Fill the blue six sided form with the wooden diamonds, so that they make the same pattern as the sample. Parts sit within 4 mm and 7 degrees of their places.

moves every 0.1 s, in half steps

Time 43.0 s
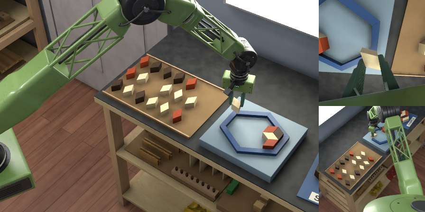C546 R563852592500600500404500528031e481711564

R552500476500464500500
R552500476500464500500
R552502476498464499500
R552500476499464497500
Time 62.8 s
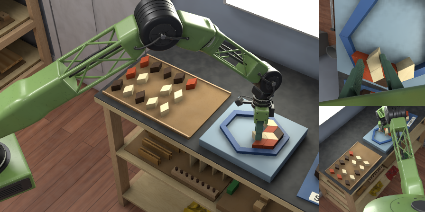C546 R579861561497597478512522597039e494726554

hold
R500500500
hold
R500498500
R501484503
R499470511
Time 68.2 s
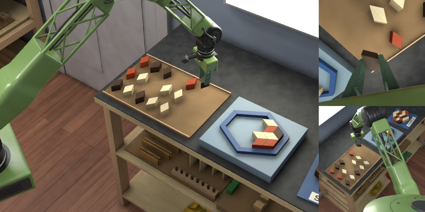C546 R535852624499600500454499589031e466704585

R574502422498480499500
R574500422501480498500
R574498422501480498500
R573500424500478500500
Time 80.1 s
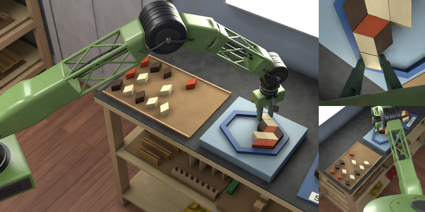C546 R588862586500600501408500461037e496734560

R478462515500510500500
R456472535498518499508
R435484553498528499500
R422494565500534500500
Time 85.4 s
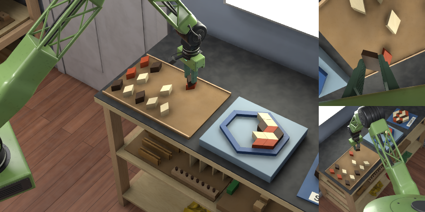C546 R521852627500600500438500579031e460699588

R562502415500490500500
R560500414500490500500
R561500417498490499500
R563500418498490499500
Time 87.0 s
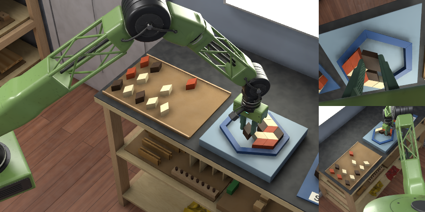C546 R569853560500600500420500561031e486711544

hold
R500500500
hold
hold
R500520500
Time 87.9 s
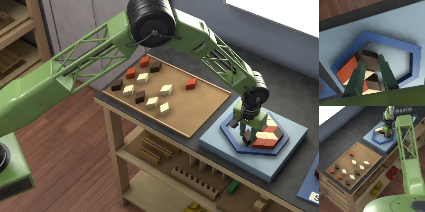C546 R569862560500600501420500560031e489715544

R500514500500500500510
R500502500500500500508
hold
hold
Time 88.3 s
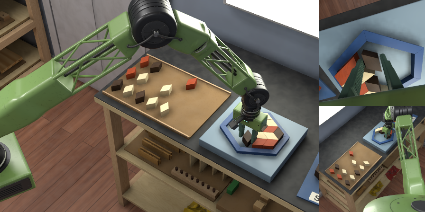C546 R569863560500600501420499560039e490716545

R500498500497500496500
R503492499489500487500
R504482500480500478500
R504486500481500476500
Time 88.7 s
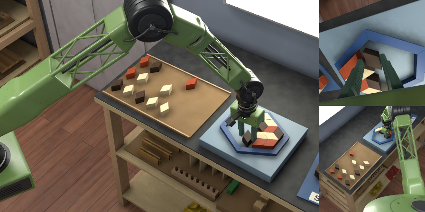C546 R570861560512599491421514559039e487713548

R505498498485500481500
R516504491492500489500
R522500489
R517500489
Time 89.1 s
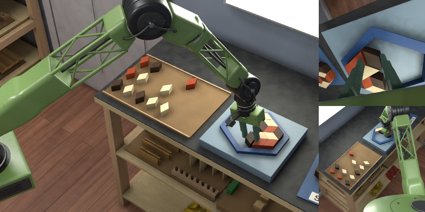C546 R573861558518597487422522559039e486713550

R510500494
hold
hold
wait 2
R496484503
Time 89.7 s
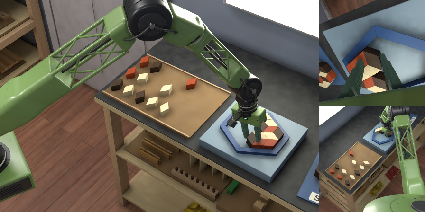C546 R574861558518597487422522559039e487713549

R492468507
R473470524501498503500
R455486542502496505506
R437496562504494509500
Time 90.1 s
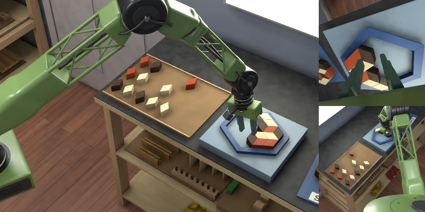C546 R568856563517598488421521557043e483708552

R424500573506492510500
R420500577506492510500
R417500578506492510500
R417500578507492513500
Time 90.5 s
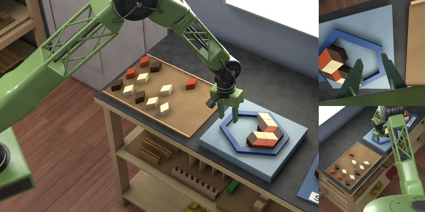C546 R551856580510599493416513553045e476703561

R419502579507490513500
R419500579508490511500
R419500579508492511500
R420500577505492507500
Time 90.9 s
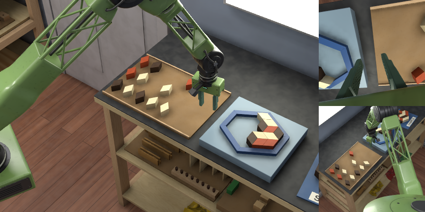C546 R533856597502600498412503548045e469699571

R420502577504492505500
R420500577503490504500
R422500576501490503500
R422506576499492502500
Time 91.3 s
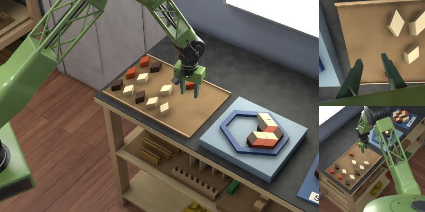C546 R516856614500600500409500542045e460696583

R422512574500492500500
R426526569502492501500
R434536562502492501500
R447536551500494500500
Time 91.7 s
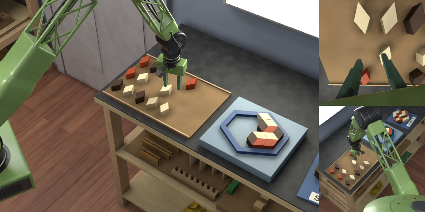C546 R500861630500600500407500536045e453698596

R461526538500496500500
R478514520
hold
hold
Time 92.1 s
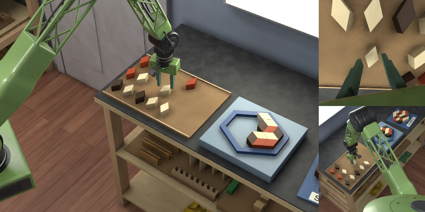C546 R495865635500600500406500534045e451700601

hold
R500516500
R502532501
R502530501
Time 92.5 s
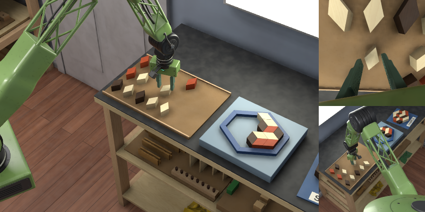C546 R495868635500600500406500534045e453702602

R500516500
R498506499
R500504500
hold
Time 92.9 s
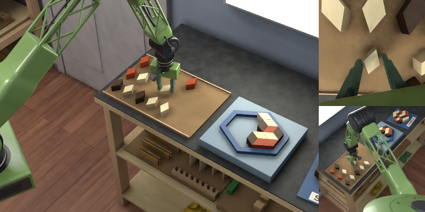C546 R495871635500600500406500534045e454704603

R500498500500500500479
R500500500
hold
hold
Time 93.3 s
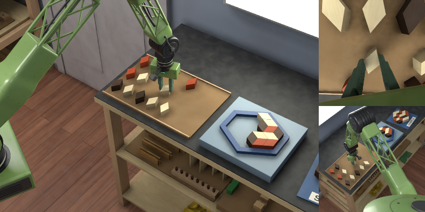C546 R495871635500600500406500534032e454704603

hold
hold
R500496500
R500472500500500500490
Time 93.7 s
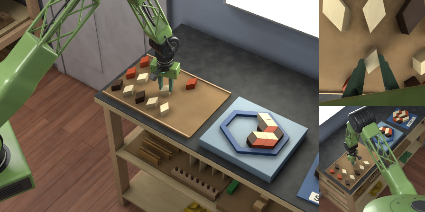C546 R495870635500600500406500534031e454704603

R504444497
R523432483500510500500
R545436467500522500500
R560448455500532500500
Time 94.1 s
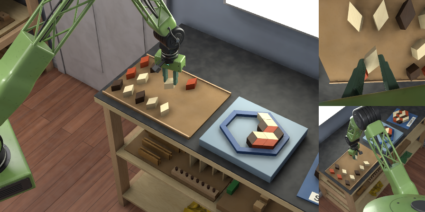C546 R501856630500600500411500545031e451695595

R568460450500536500500
R575480445500538500500
R580494441500538500500
R580500441500538500500
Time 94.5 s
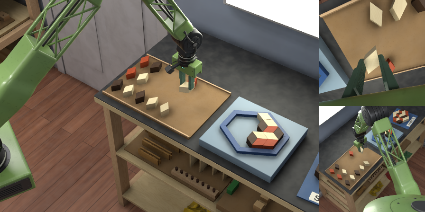C546 R518852617500600500427500569031e458695584

R579500443500538500500
R579500443500538500500
R580502441500538500500
R580502441498538499500
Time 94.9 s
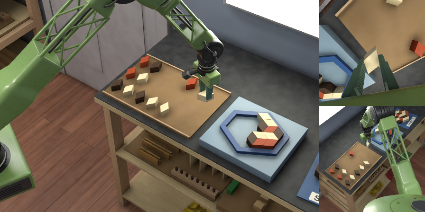C546 R535852604499600500450499587031e467699575

R580500441498538499500
R579500443501538498500
R580500441501538498500
R580498441500538500500
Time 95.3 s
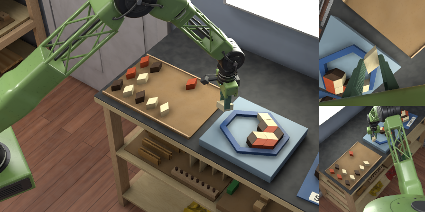C546 R553852591500600500478500598031e476705565

R579502443500538500500
R579502443499536497500
R576500443499534497500
R564504453500530500500
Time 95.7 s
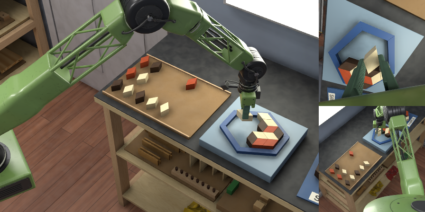C546 R568852580500600500502500600031e484712556

R548508462500522500500
R526508482
R507502495
hold
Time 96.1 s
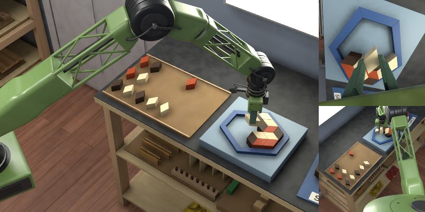C546 R574853575500600500512500599031e488716553

R500498500500502500500
R500500500
R500500500500500500500
R500502500
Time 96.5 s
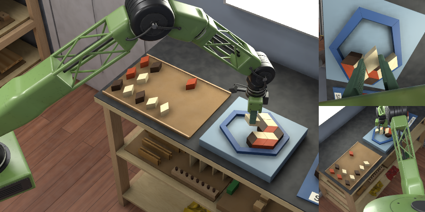C546 R574853575500600500512500599031e488716553

R498516499502500501500
R498532499504500502500
R502536501
R505530503
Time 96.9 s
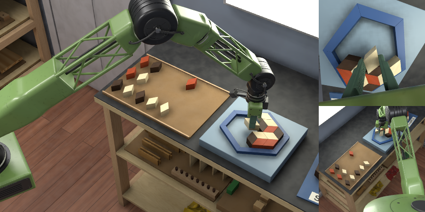C546 R574859575499600502512499599031e490719553

R504522502
R500516500
R500512500
R500508500500500500510
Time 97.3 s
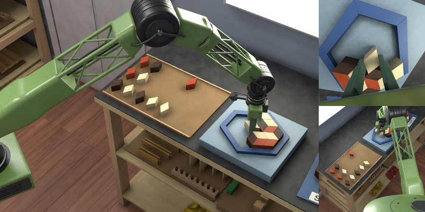C546 R575863575499600502512498599032e491722553

R500506500500500500508
hold
hold
R497498501498500499500
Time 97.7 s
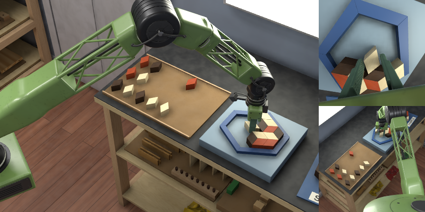C546 R575863575499600502512499599039e492723553

R486490501484500500500
R475482500470500502500
R483488498467500503500
R497496489473500504500
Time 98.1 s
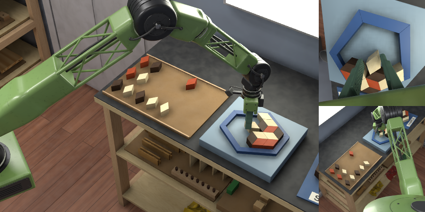C546 R571861574498598482512518598039e489722560

R513502480483500502500
R521500473
R520500476
R512500486
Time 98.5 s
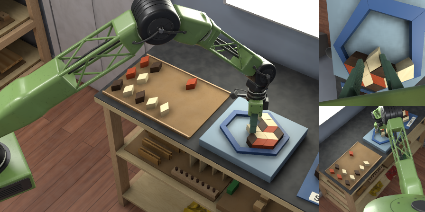C546 R575861569497597477512523597039e491725559

hold
hold
hold
R503484504
R499468511
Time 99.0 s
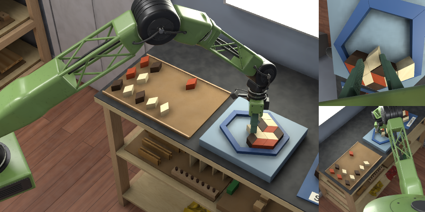C546 R575860570497597477512523597039e491724559

R483472527504498500500
R466486545506494501506
R453496566511492501500
R443498581513490500500
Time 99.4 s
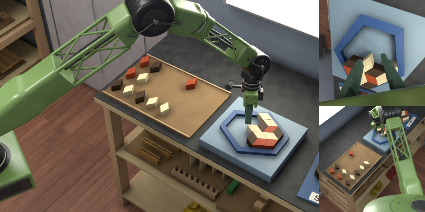C546 R569856579498598482508518598045e486719563

R438500585513488500500
R436502588513488500500
R436500586513488500500
R436498586514488499500
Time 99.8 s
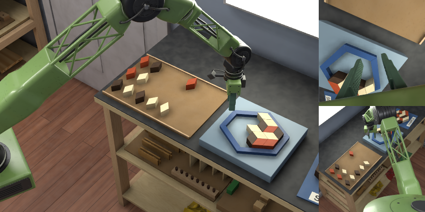C546 R555856598499600492499508600045e479712572

R437500587513488500500
R436500584512488499500
R436500584507488499500
R436502581504488502500
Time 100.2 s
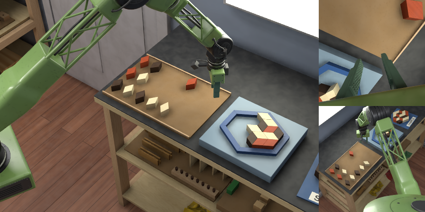C546 R541856617501600499490501600045e471708582

R437508582501488503500
R439514579500488500500
R441526575500488500500
R446536566502490501500
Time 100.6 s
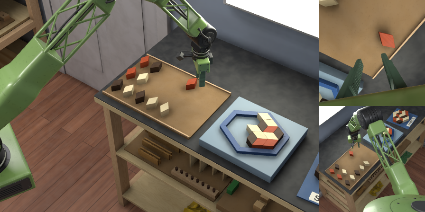C546 R528859635500600500481501598045e464708594

R457536554502492501500
R469526540500494500500
R483512523
hold
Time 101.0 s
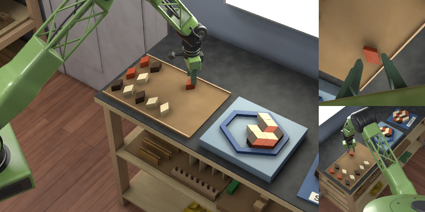C546 R521865644500600500476500597045e462712602

hold
hold
R500518500
R500532500
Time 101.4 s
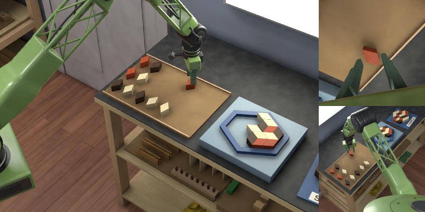C546 R521866644500600500477500597045e462712602

R502530501
R500516500500502500500
R498506499
R500504500
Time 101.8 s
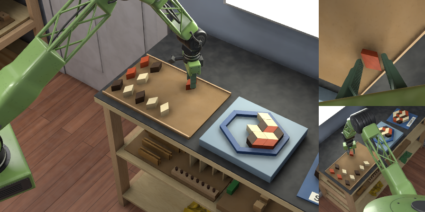C546 R521871644500600500477500597045e464715603

hold
R500500500500500500479
hold
R500498500
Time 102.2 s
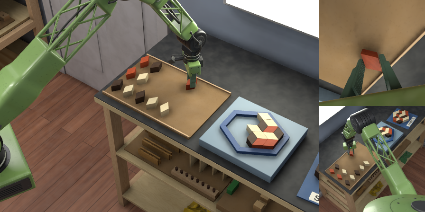C546 R521871644500600500477500597032e464715603

hold
R500494500
R500472500
R505446496500500500490
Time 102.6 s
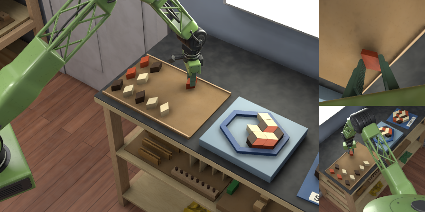C546 R521868644500600500477500597031e463714602

R519432478500502500500
R538436459500508500500
R552448442500512500500
R561462433500512500500
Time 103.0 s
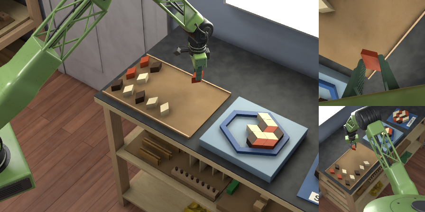C546 R528855636500600500483500598031e463706593

R568480425500512500500
R570494422500512500500
R571500420500514500500
R572500421500514500500
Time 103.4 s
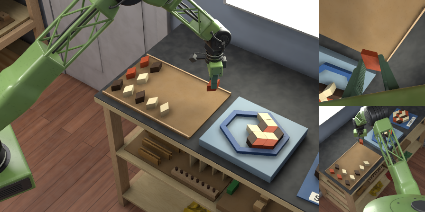C546 R543852619500600500492500600031e470707581

R571500423500512500500
R571500423498512499500
R572500421498514499500
R571500423500514500500
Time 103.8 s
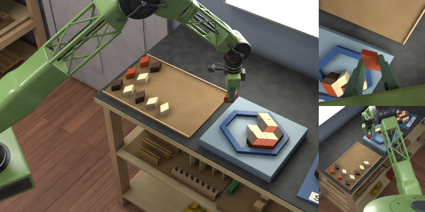C546 R559852601500600500502500600031e479711570

R569502423500512500500
R564502428500512500500
R554506443500510500500
R539508457499506497500
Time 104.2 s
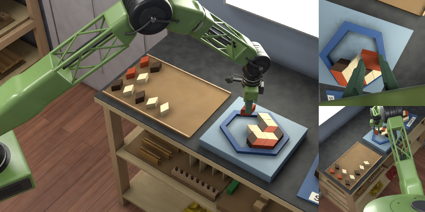C546 R573853586499600500511500599031e487717560

R521504477
R507502492
hold
hold
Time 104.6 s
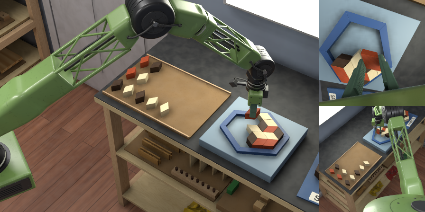C546 R575853583500600500512500599031e488718558

R497516501502502501500
R497534501
R502538501
R504530502
